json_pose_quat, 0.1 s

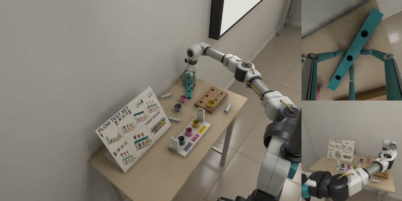R 700 -524 16, 8 5 -100, -87 -48 -9, 58, tips 0 -36 200, 31 18 199, -30 18 199. Base. Camera 107 629 1133, 47 -54 -69, -82 -57 -11
{"arm": {"position": [0.700, -0.524, 0.016], "rotation": [0.039, -0.860, 0.508, -0.022], "gripper": 0.058, "thumb": [0.000, -0.036, 0.200], "index": [0.031, 0.018, 0.199], "middle": [-0.030, 0.018, 0.199]}, "base": [0.000, 0.000, 0.000]}

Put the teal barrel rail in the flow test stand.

{"arm": {"gripper": 0.046, "thumb": [0.000, -0.027, 0.200], "index": [0.024, 0.014, 0.199], "middle": [-0.024, 0.014, 0.199]}}
